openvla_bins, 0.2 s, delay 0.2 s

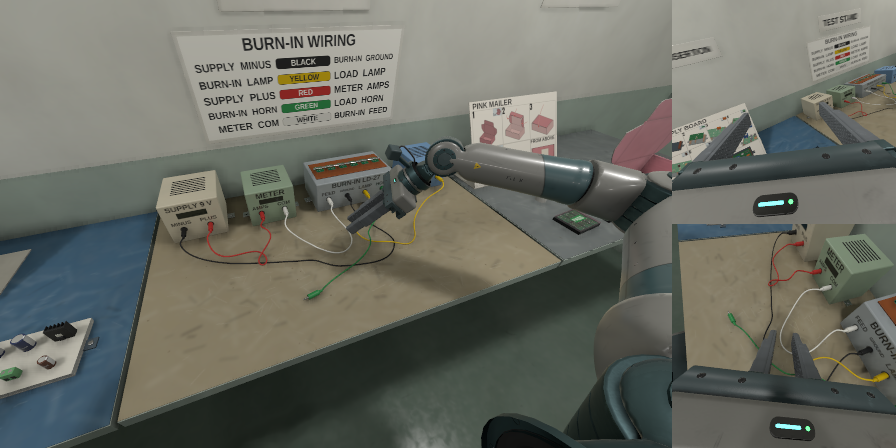R 43 -2 670, -68 52 53, 10 -64 76, 29. L -627 110 202, 4 -59 81, 99 12 4, 128. Base. Head -22 40. Camera 542, 0 -76 -65

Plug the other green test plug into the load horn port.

116 142 112 127 106 109 57 128 128 128 128 128 128 255 128 128 128 128 128
